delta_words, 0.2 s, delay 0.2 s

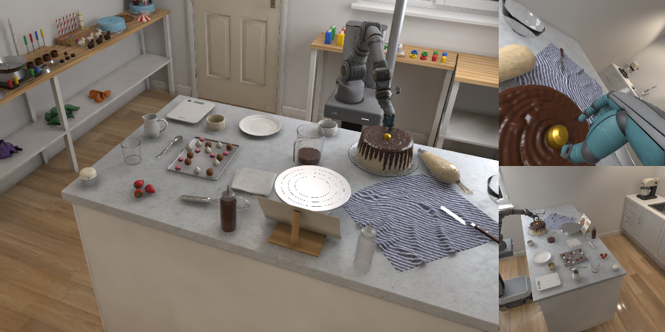R 578 994 1730, 1 100 -9, 10 -9 -99, 26, tips 13 13 105, 13 66 106, 5 36 62. Base. Camera 1162, 1 57 82, 100 -1 0

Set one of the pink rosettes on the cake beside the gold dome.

R left 93 up 44 away 29 tipaway 1 cw 10 close 1t500500500i500499500m500500500 B500500500
